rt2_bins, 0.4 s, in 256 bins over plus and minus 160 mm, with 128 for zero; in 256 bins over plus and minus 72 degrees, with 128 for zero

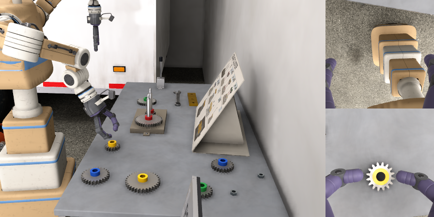R 392 -412 51, 50 -17 -85, -32 -95 0, 43, tips 0 -30 130, 0 30 130. L 314 146 254, 0 0 -100, 0 -100 0, 126, tips 0 75 146, 0 -74 147. Base. Camera 427 -1492 562, 11 93 -36, 99 -12 1

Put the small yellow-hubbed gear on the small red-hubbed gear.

0 127 127 116 128 128 126 168 128 128 128 128 128 128 128 128 128 128 128 128 0 128 128 128 128 128 128 128 128 128
